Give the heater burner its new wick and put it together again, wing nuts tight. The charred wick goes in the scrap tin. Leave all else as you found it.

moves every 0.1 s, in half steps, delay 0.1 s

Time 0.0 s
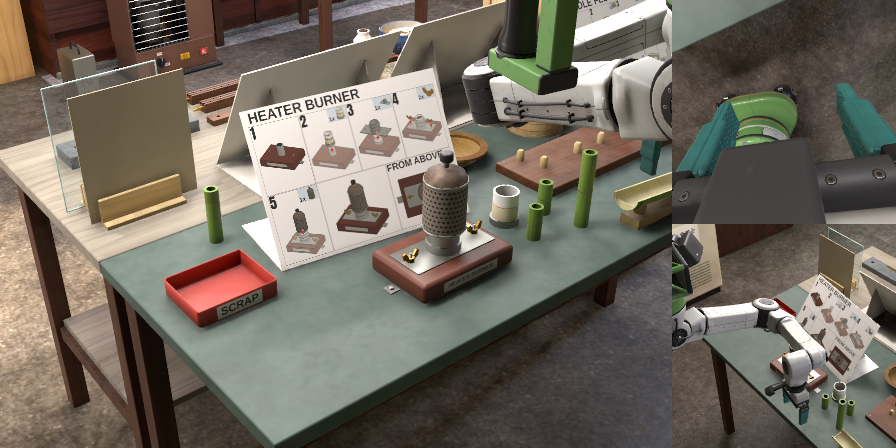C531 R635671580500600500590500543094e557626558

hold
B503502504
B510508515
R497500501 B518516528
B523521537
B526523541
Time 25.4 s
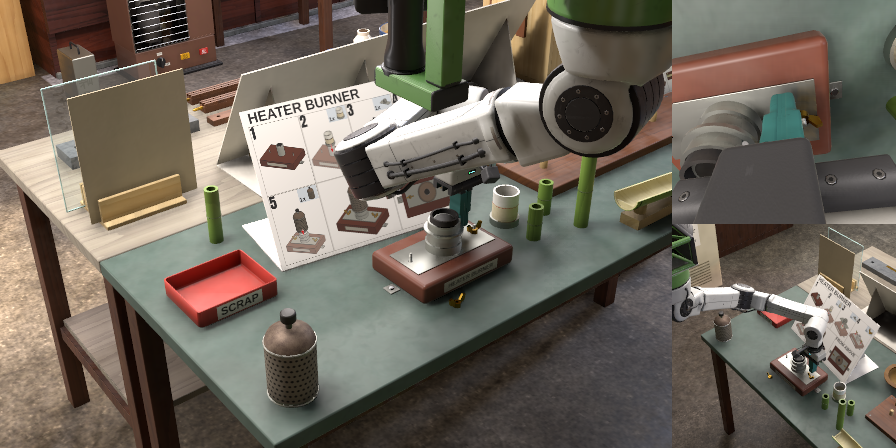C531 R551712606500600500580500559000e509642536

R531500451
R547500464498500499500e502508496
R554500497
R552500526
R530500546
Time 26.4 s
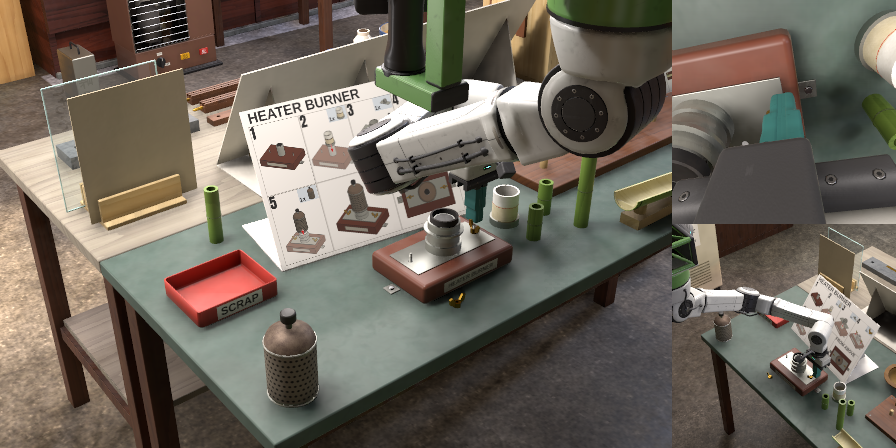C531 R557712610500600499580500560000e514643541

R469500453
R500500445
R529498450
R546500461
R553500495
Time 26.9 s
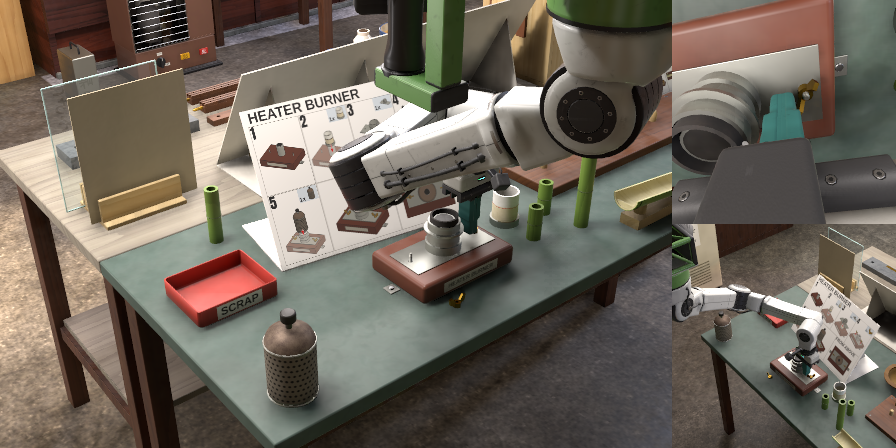C531 R555712599500600500580500560000e507645532

R552500526e533496543
R531498547
R500498555
R471500548
R455498537
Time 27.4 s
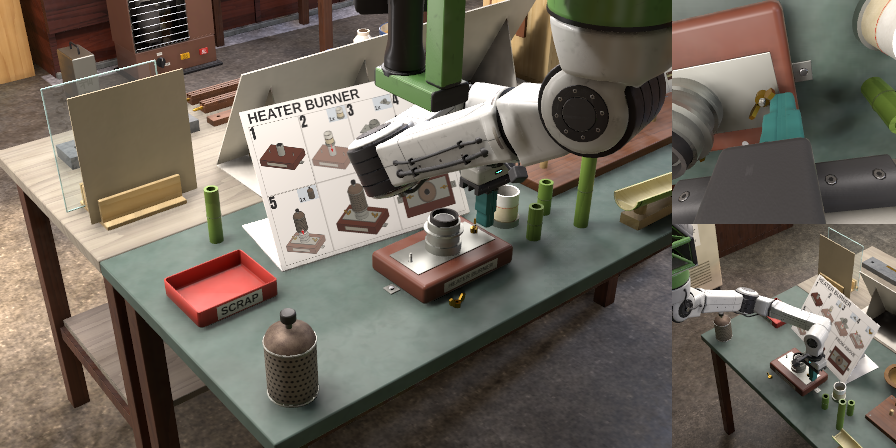C531 R563712605500600499580500560000e514644540

R448498504
R448498474e464498462
R469500453e464502458
R500500445
R529500450
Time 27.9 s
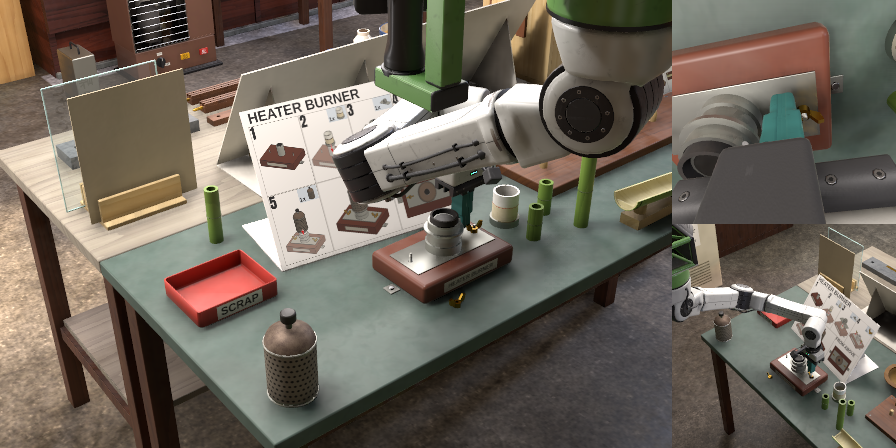C531 R552712605500600500580500560000e509643535

R545500463
R555500496
R554498527
R531498547e531488547
R500500555
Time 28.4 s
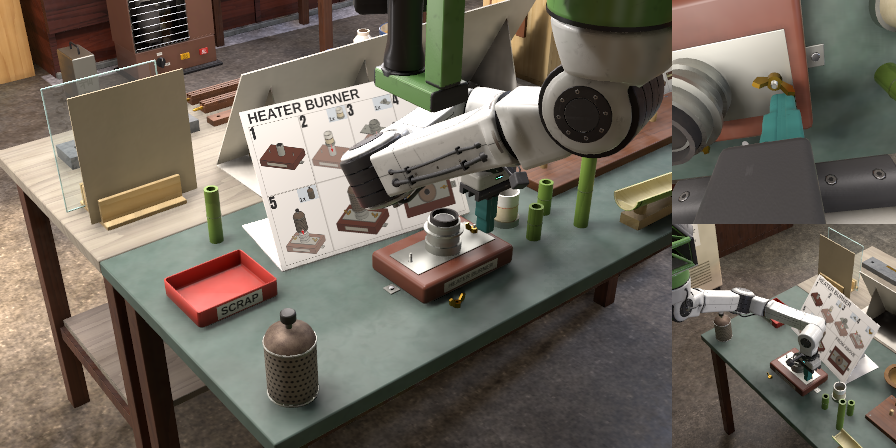C531 R564712601500600500580500560000e511646535

R471498550
R456498535
R445498504
R446500473
R469500453e465504456
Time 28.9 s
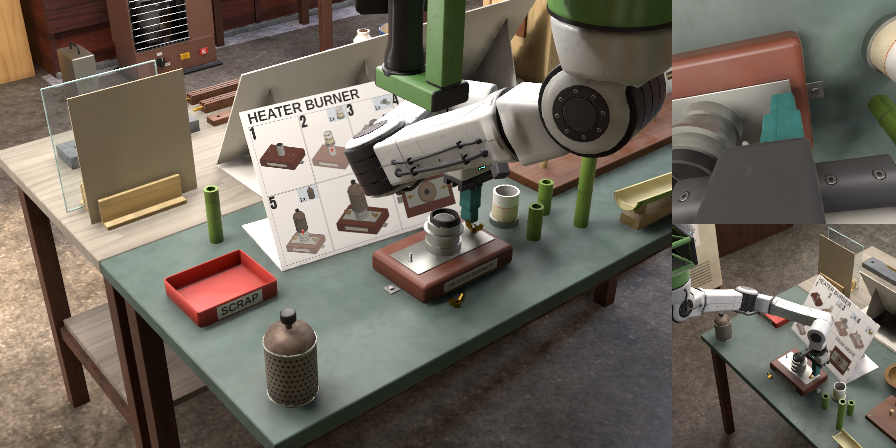C531 R555712608501600500580500560000e513643539

R502500446e474506463
R530498453
R545500463
R555500496
R554500527
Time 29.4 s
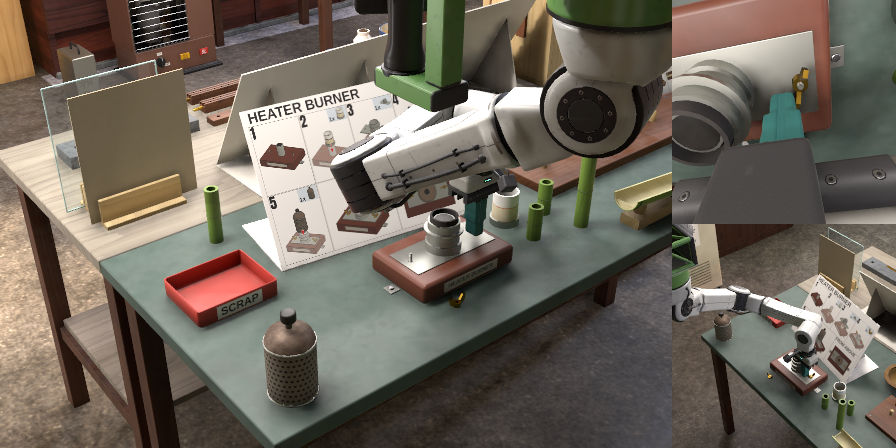C531 R558712597500600500580500560000e508646531

R530498546
R498498554
R471498550e507480524
R457498538
R447498505
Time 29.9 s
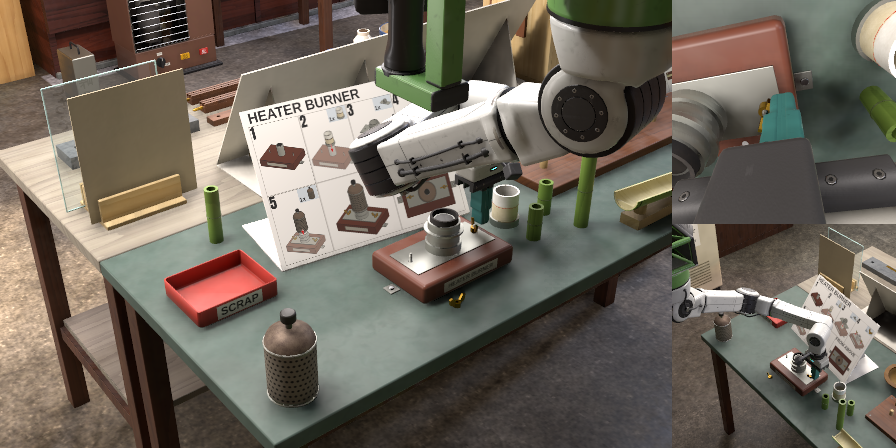C531 R560712609500600499580500560000e514644540

R448500474
R469500453
R502500446
R531500451e489508478
R543498467
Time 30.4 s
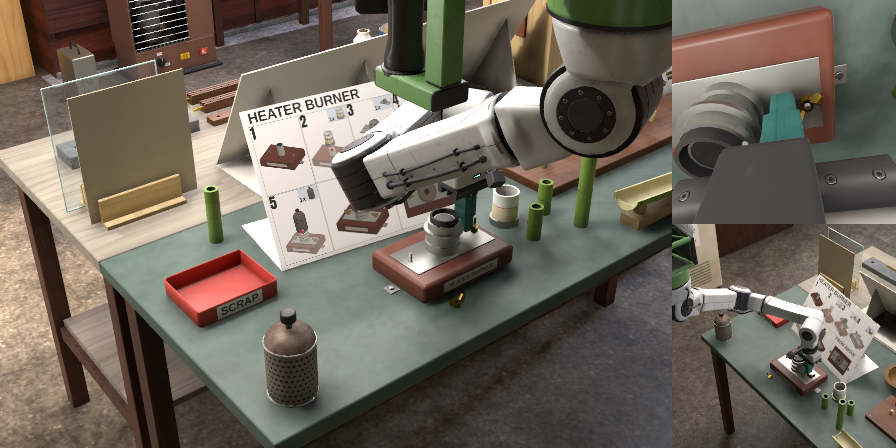C531 R554712600500600500580500560000e508645532

R552498496
R551500523
R529500534
R504500527
R489498499
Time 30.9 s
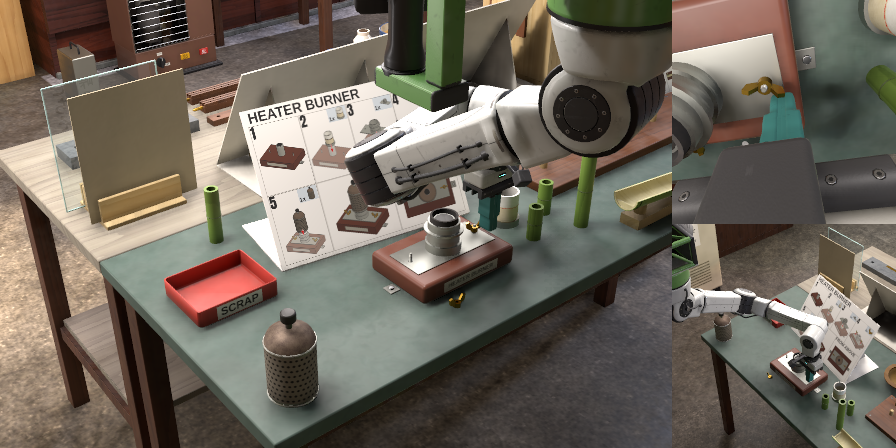C531 R564712602500600500580500560000e513646537

R484500471500500500540
R488500471500500500540
R497500489500500500540
R501500498500500500540
R500500500500500500537
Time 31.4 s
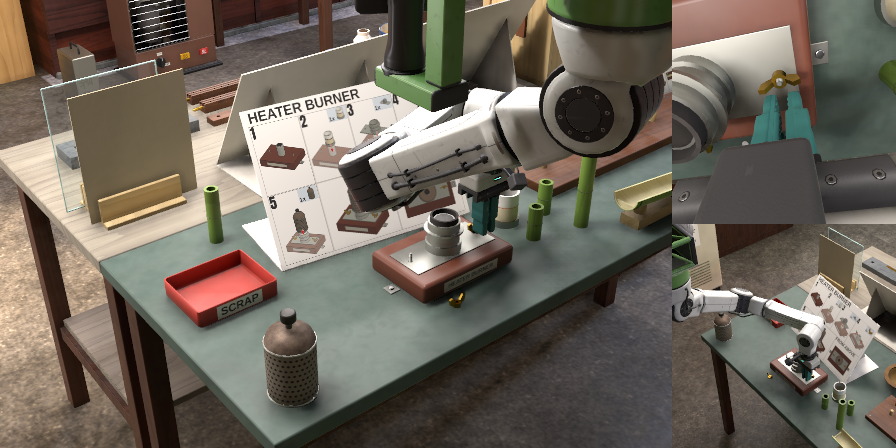C531 R562712599500600500580500560014e511647534

hold
hold
R501498498
hold
hold
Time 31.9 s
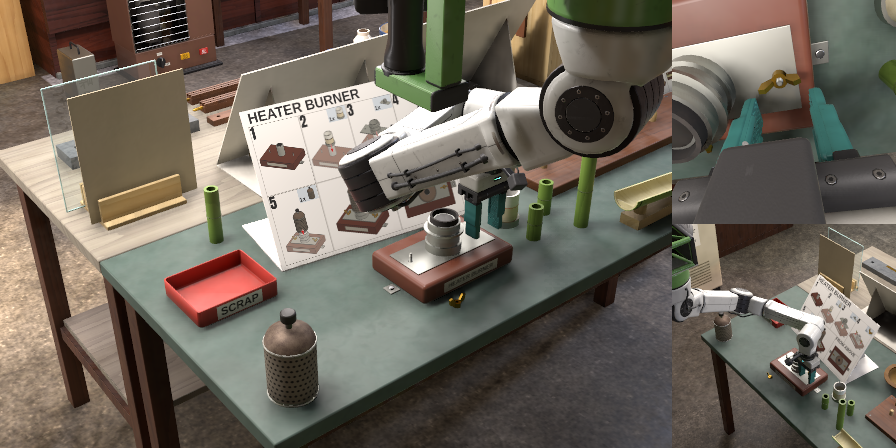C531 R562712599500600500580500560046e511647534

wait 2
R493500510500492500500
R485500519500486500500
R484500521500486500500e501492510
R488500518500488500480
R492500514500490500500
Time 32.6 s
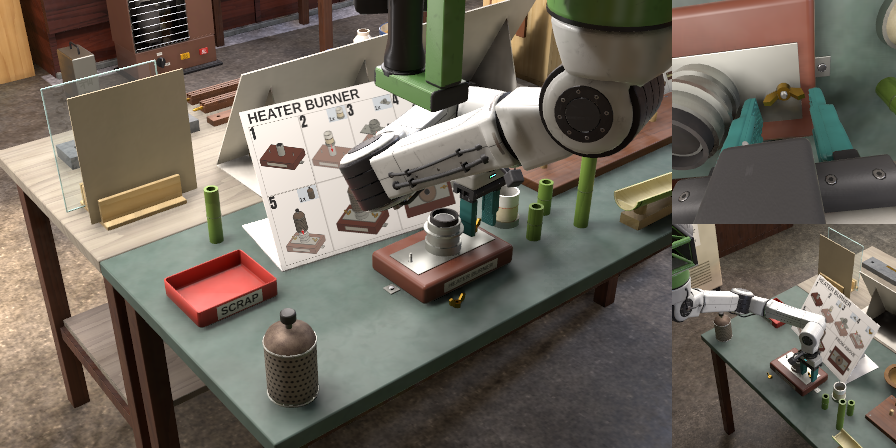C531 R559712602500600500576500566046e511646535

R496500507
hold
hold
hold
hold
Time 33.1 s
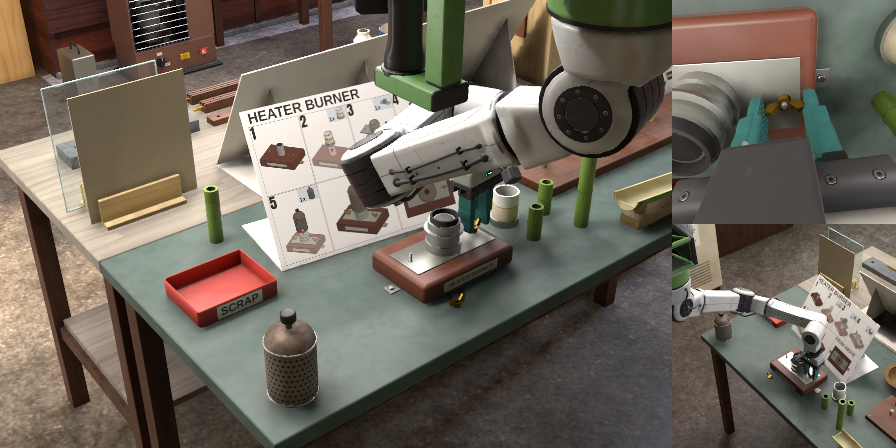C531 R558712603500600500573500569035e511646536

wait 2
R500480500
R500462500
R503454495
R509460484500502500500
R519476465500506500500
